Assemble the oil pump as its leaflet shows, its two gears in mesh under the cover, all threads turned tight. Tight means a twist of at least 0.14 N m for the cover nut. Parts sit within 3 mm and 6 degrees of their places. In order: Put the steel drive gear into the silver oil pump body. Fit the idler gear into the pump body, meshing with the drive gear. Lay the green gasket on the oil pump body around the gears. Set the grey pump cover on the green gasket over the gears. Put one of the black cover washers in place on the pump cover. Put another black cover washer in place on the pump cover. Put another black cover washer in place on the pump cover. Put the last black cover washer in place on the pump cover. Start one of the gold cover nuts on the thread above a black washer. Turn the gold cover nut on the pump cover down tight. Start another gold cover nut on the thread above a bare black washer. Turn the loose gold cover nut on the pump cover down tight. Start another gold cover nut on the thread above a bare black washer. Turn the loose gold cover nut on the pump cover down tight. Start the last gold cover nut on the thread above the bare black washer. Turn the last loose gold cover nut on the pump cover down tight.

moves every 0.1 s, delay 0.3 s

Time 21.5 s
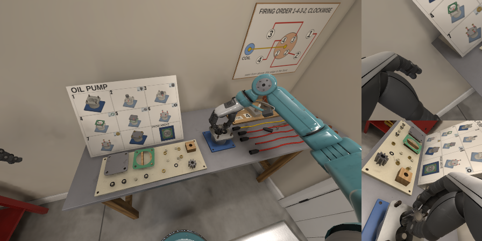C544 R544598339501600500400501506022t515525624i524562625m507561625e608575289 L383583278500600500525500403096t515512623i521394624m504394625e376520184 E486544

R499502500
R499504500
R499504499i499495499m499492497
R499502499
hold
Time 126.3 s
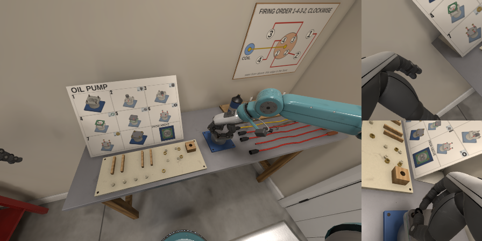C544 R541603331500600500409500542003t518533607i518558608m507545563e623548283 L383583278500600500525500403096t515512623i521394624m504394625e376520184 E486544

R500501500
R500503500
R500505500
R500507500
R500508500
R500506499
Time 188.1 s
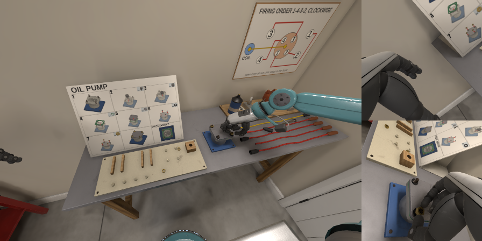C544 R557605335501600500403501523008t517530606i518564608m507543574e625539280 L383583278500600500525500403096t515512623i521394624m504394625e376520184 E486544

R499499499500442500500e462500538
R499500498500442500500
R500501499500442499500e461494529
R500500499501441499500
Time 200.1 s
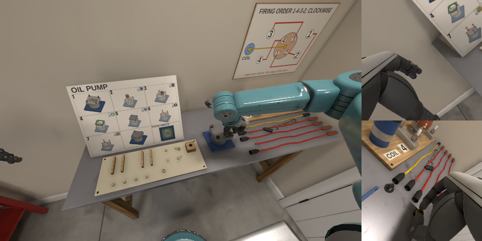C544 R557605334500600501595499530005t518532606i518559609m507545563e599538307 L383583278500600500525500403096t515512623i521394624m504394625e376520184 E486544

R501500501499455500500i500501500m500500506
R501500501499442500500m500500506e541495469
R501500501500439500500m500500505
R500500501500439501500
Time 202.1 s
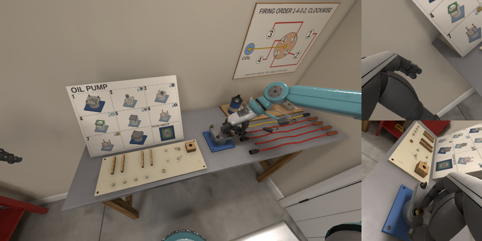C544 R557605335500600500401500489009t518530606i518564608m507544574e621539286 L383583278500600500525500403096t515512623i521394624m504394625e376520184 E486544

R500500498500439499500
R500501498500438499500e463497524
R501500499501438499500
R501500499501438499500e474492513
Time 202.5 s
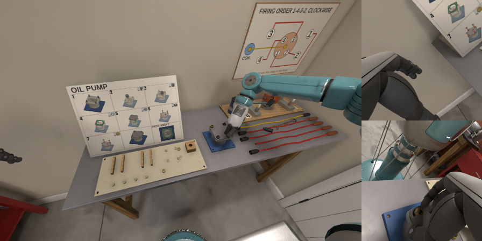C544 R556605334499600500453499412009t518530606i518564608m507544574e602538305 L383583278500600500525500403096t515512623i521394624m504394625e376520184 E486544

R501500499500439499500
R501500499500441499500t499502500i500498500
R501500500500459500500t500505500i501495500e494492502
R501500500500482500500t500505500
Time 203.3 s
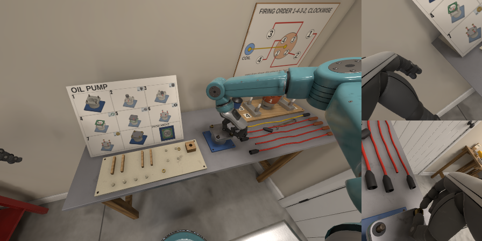C544 R557605334500600500577500437003t518533606i519560608m507544574e589533312 L383583278500600500525500403096t515512623i521394624m504394625e376520184 E486544

R499501501501520500500t500507497i501494496m500500497
R498501501501543500500t501511495i502491494
R499501501500557500500i502490494m500500497
R499501502500561501500t501511495i502488493m500500497e518507492
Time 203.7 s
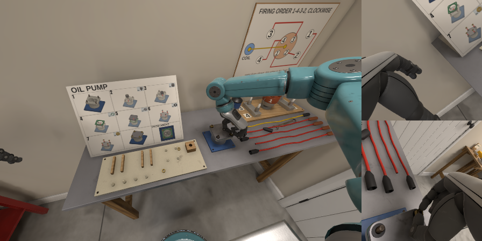C544 R557605334500600500575499434002t518533606i519557608m507544573e589533311 L383583278500600500525500403096t515512623i521394624m504394625e376520184 E486544

R499501502500562500500m500500497
R500501502500562500500m500500497e531503482
R500501502500562501500m500500497
R501501502500562500500e539501471
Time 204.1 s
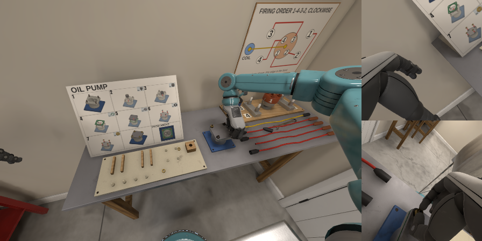C544 R556605334500600500505500400002t518534606i518558608m507544569e594537310 L383583278500600500525500403096t515512623i521394624m504394625e376520184 E486544

R501501502500562500500m500500497
R501501502500561500500
R502501501500559501500
R502501501500557501500m500501498e532501458
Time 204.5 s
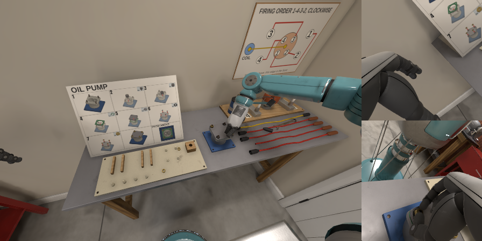C544 R556605335501600500426501433001t518534606i518558608m507544566e608538301 L383583278500600500525500403096t515512623i521394624m504394625e376520184 E486544

R502501500500552501500
R502501500500546501500
R502501500500542500500
R501501499500539500500
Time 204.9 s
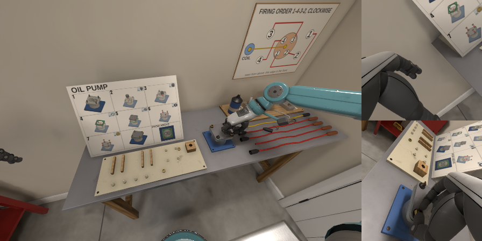C544 R557605335501600500401501510002t518534606i518558608m507544563e623539284 L383583278500600500525500403096t515512623i521394624m504394625e376520185 E486544

R501501499501538500500
R501501499500538500500
R501501499500540500500
R501501499500543500500
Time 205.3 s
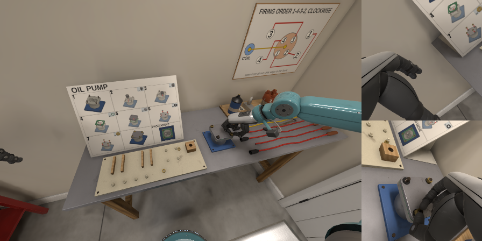C544 R557605335500600500423501564002t518534606i518558608m507545563e628540275 L383583278500600500525500403096t515512623i521394624m504394625e376520185 E486544

R501501499501546500500
R500501499500551500500
R500501499500557500500
R500500499500561500500e459496552
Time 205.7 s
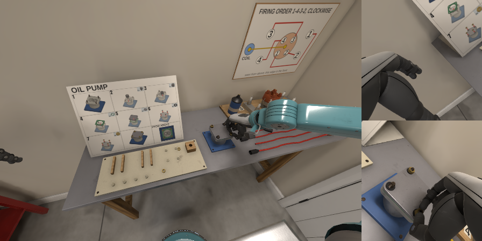C544 R558605335500600499472501596002t518534606i518558608m507545563e628541276 L383583278500600500525500403096t515512623i521394624m504394625e376520185 E486544

R500500498500562499500
R499500499500561499500
R499501499500560499500t501510495i502489493e457500534
R499500499500544499500t501504498i501495497e467492523
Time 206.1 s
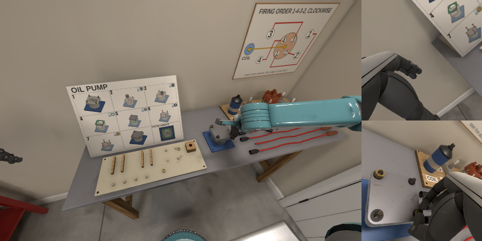C544 R558605334499600500560501580002t518534606i518558608m507545563e612539297 L383583278500600500525500403096t515512623i521394624m504394625e376520184 E486544

R499500500499521499500t500499500i501500500
Ri500501500
Rt500498500i500502500
Rt500497500i499503500
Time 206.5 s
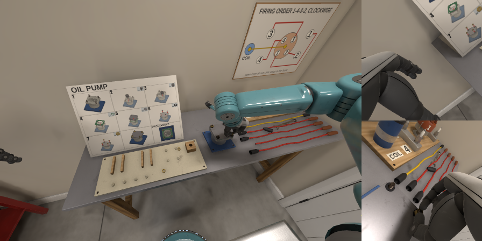C544 R558605334500600500595500531002t517534606i518558608m507545563e600538306 L383583278500600500525500403096t515512623i521394624m504394625e376520184 E486544

Rt500496500i499505500m500500501
Rt500498500m500499505
R500500500500492500500m500499506e502496498
R501500500500470500500m500500506
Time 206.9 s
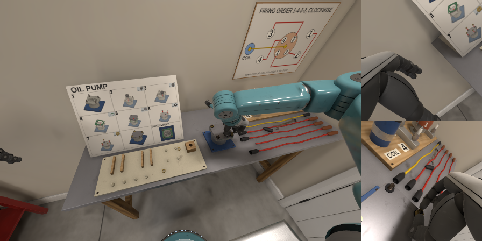C544 R557605334500600500595500530006t517531606i518560608m507545563e600538307 L383583278500600500525500403096t515512623i521394624m504394625e376520184 E486544

R501500501500450500500m499500506
R501500501500441500500i500500499m499500505e541496467
R501500501500439500500m500500502
R500500501500438500500m500500502
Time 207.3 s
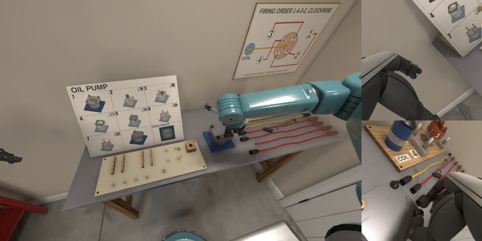C544 R558605334500600500583500555009t517530606i518564608m507544569e602537305 L383583278500600500525500403096t515512623i521394624m504394625e376520184 E486544

R500500501501440501500
R500499501501446501500
R500499501500452501500
R499500502500456501500
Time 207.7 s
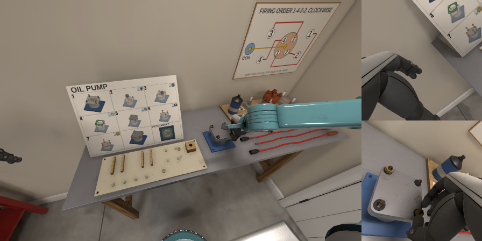C544 R558605334501600499501501600009t517530606i518564608m506543574e624538283 L383583278500600500525500403096t515512623i521394624m504394625e376520184 E486544

R500500502500459501500
R500500501500461500500
R500499501500461500500
R499500501500460500500
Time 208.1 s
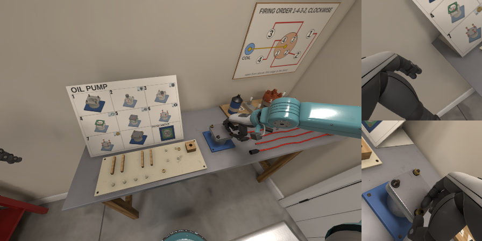C544 R557605335500600499446501584009t517530606i518564608m506543574e629540274 L383583278500600500525500403096t515512623i521394624m504394625e376520184 E486544

R499500500500460500500e491494518
R498500500500458500500
R498500500500452501500
R498501499500446501500
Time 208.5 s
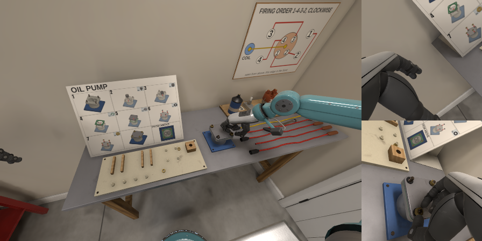C544 R557605335500600499409501542009t517530606i518564608m506543574e628540276 L383583278500600500525500403096t515512623i521394624m504394625e376520184 E486544

R498500499500442500500e469496539
R498499498500440500500
R498499498500439500500e459496539
R499500498500438500500
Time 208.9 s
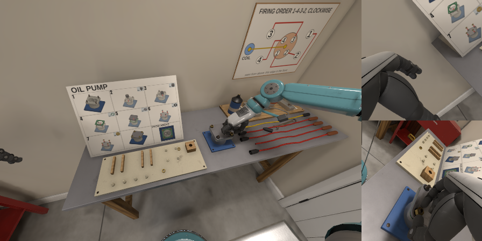C544 R557605335500600500404500473009t517530606i518564608m506543574e620539288 L383583278500600500525500403096t515512623i521394624m504394625e376520184 E486544

R500500499500438499500
R500501499500438499500e464497522
R501501499501438499500
R502500499501438499500e477491511
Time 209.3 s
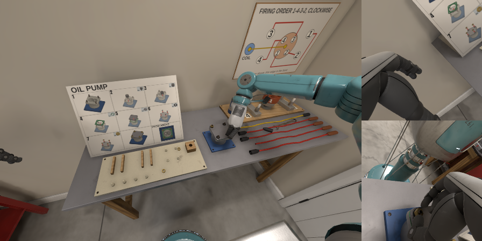C544 R556605334499600500459499409009t517530606i518564608m506543574e605537303 L383583278500600500525500403096t515512623i521394624m504394625e376520184 E486544

R502500499501439499500
R501499499500443499500t500502500i500498500
R500500499500463499500t500505500i500495500e494493502
R500500500500485500500
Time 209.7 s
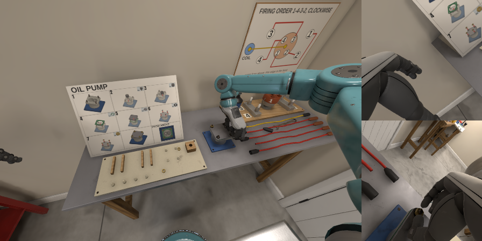C544 R557605334500600500545500411009t517530606i518564608m506543574e592536310 L383583278500600500525500403096t515512623i521394624m504394625e376520184 E486544

Ri500495500
Ri500495500
Rt500497500i500495500
R500501500500505500500t501500499i501498498
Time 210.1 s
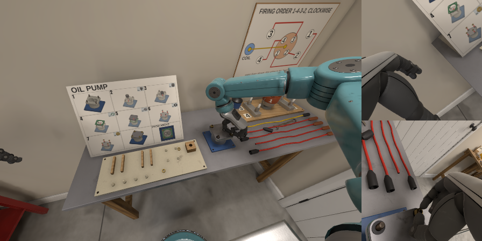C544 R557605334500600500579500439003t517534606i518560608m506543574e589533311 L383583278500600500525500403096t515512623i521394624m504394625e376520184 E486544

R499501501500525500500t501505497i501495496m500500498
R498501501500547500500t501510495i502491494m500500497
R499500501500559500500i502490494m500500497e512507495
R499500501500562500500t501510496i502488494m500500497
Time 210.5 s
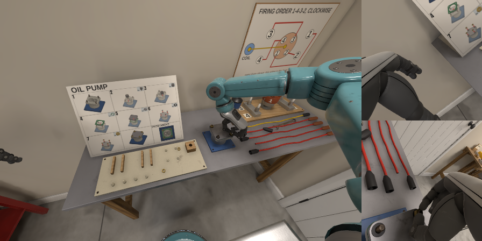C544 R557605334500600500569500428002t518534606i519558608m506544574e590534312 L383583278500600500525500403096t515512623i521394624m504394625e376520185 E486544

R500500502500562500500t501510495m500500497
R500500502500561500500m500500497e532503481
R500501502500561500500m500500497
R501501502500561500500e540499469
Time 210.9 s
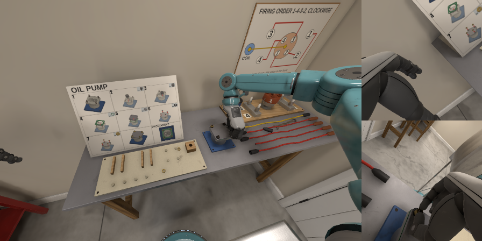C544 R556605334500600500501500400001t518534606i518558608m506544570e594537310 L383583278500600500525500403096t515512623i521394624m504394625e376520184 E486544

R501501502500561500500m500500497
R502501502500561500500
R502501501501559500500m500500497
R502501501501557500500
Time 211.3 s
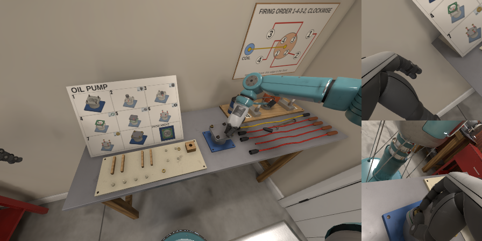C544 R556605335501600500417500444001t518534606i518558608m506544566e613538297 L383583279500600500525500403096t515512623i521394624m504394625e376520185 E486544

R502501500501551501500
R502501500501544501500m500501499
R502501500500540500500
R502501499500539500500
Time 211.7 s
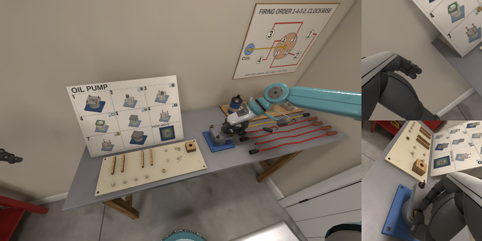C544 R557605335501600500401501514001t518534606i518558608m506544563e623539284 L383583279500600500525500403096t515512623i521394624m504394625e376520185 E486544

R501501499500538500500
R501501499500538500500
R501501499500540500500
R501501499501544500500
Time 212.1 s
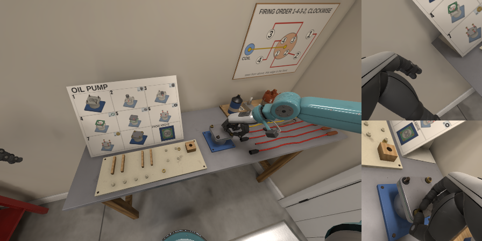C544 R557605335500600500430501571002t518534606i518558608m506545563e629541274 L383583278500600500525500403096t515512623i521394624m504394625e376520185 E486544

R501500499501547500500
R500500498500553500500e478496538
R500501498500558500500
R500500498500561500500e457496552
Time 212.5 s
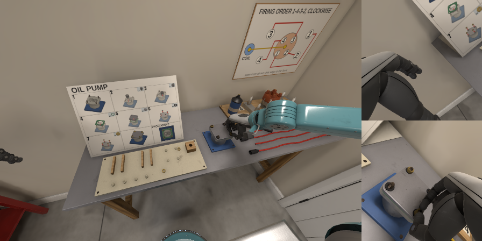C544 R558605335500600500475500597002t518534606i518558608m506545563e628541276 L383583278500600500525500403096t515512623i521394624m504394625e376520185 E486544

R500500499500561500500
R499500499500561500500e455501540
R498500499500559500500t501509495i502491494e458497532
R499500499500540499500t500503498i500496498
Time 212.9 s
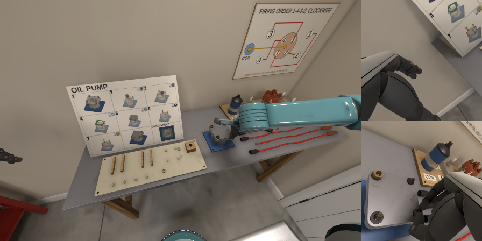C544 R558605334500600500555500584002t518534606i518557608m506545563e616539293 L383583278500600500525500403096t515512623i521394624m504394625e376520184 E486544

R499500500t500499500i500501500
R499500500499503500500
Rt500497500i500502500
Rt500497500i499503500
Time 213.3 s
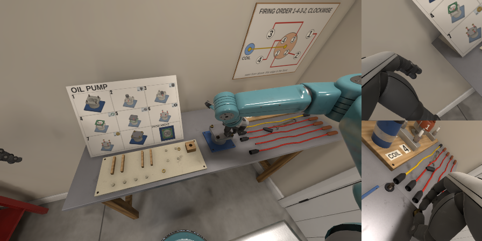C544 R558605334501600501595499531002t517534606i518557609m506545563e600539306 L383583278500600500525500403096t515512623i521394624m504394625e376520184 E486544

Rt500496500i499505500m500500501
Rt500499500m500499505
R501500500500490500500i500503499m500498507e504496497
R501500501500469500500m500499507
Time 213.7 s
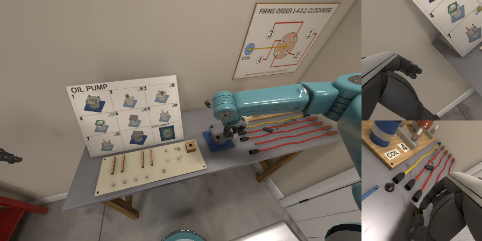C544 R557605334500600500595500531007t517530606i518561608m506545563e600539307 L383583278500600500525500403096t515512623i521394624m504394625e376520184 E486544

R501500501500452500500m500500506
R501500501500445500500m500501504e539495469
R501500501500444501500
R500500501500443501500m500500502
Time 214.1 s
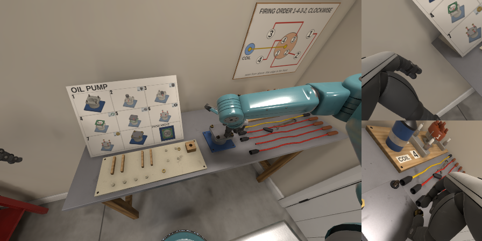C544 R558605334500600500577500564008t517530606i518564608m506543571e606538302 L383583278500600500525500403096t515512623i521394624m504394625e376520184 E486544

R500500501500444500500
R500500501501447500500
R500500501500450501500
R500500501500454501500
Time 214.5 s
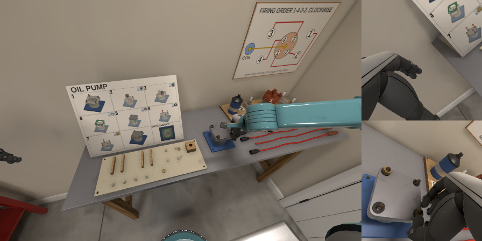C544 R558605334500600499516501599008t517530606i518564608m506543574e619538289 L383583278500600500525500403096t515512623i521394624m504394625e376520184 E486544

R500500502500458501500
R500500502500460500500
R500500501500461500500
R499500501500461500500e496493511
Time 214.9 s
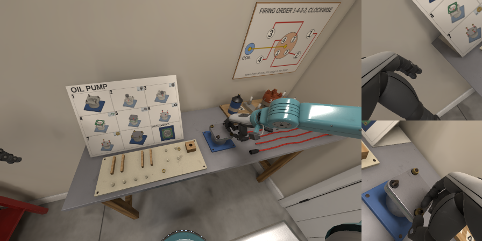C544 R557605335500600500449500586008t517530606i518564608m506543574e628541274 L383583278500600500525500403096t515512623i521394624m504394625e376520184 E486544

R499500500500459500500
R499499501500456500500
R498500499500452501500
R497500499500448501500
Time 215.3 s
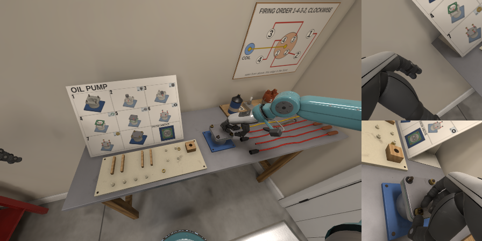C544 R557605335501600500408501539008t517530606i518564608m506543574e627539277 L383583278500600500525500403096t515512623i521394624m504394625e376520184 E486544

R497500499500450500500t500503500i500497500
R498499500500468500500t500505500i500495500
hold
Ri500495500
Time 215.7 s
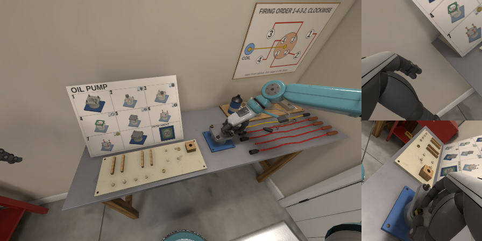C544 R557605335500600500405500470007t517531606i518564608m506543574e618539290 L383583278500600500525500403096t515512623i521394624m504394625e376520184 E486544

Rt500497500i500495500
R500501500500500500500i500495500
R500501500500505500500t501500499i501498499
R502501500500523500500t501506497i501495496m500500497
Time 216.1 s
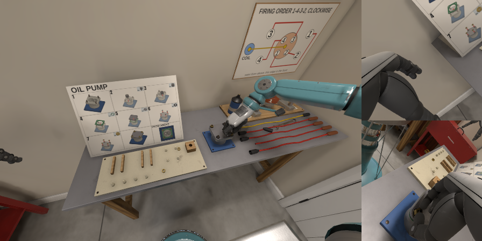C544 R556605335500600500408500460002t517534606i518558608m506543574e616539293 L383583278500600500525500403096t515512623i521394624m504394625e376520184 E486544

R503501501500542500500t501511495i502492494
R503500501500550500500i502490494m500500497
R503500500500549500500t501511495i502488494m500500497
R502500500500545500500t501510495m500500497
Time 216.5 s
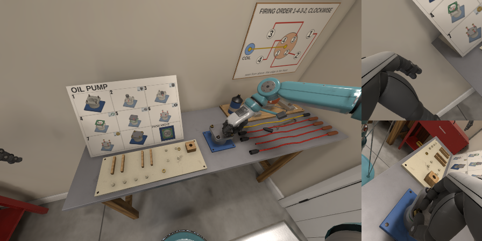C544 R556605335500600500402500480002t518534606i519558608m506543573e619539290 L383583278500600500525500403096t515512623i521394624m504394625e376520184 E486544

R502500499500542501500m500500497
R502501499500540501500m500500497
R501501499500540501500
R501501499500540500500m500500497
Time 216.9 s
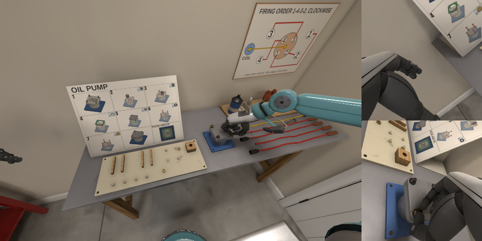C544 R557605335501600500414501552001t518534606i518558608m506543569e628540276 L383583278500600500525500403096t515512623i521394624m504394625e376520184 E486544

R501501498500542500500
R501500498501546500500
R501500499501546501500m500501498
R500500499501538501500
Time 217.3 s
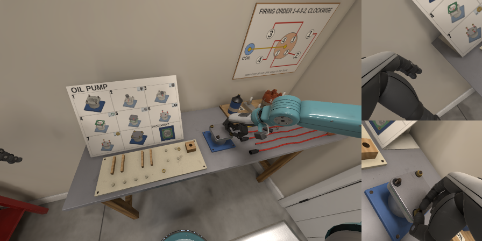C544 R558605335501600499449501586001t518534606i518557608m507543566e629541274 L383583278500600500525500403096t515512623i521394624m504394625e376520184 E486544

R500500499501530501500e485495524
R500500499500527500500
R500500499500522500500t501506497i501493496
R500500500500512500500t500501500i500499500
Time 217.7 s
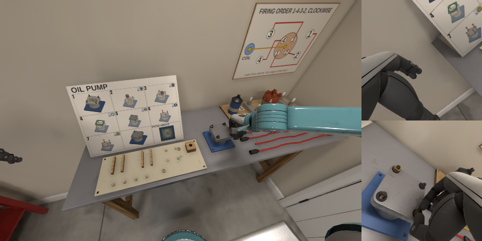C544 R558605335500600500505500600002t517534606i518557608m507544563e624541282 L383583278500600500525500403096t515512623i521394624m504394625e376520184 E486544

R500500500t500499500i500501500
Rt501498500i500502500
Rt501497501i500503500
Rt500496500i499506499m500499504
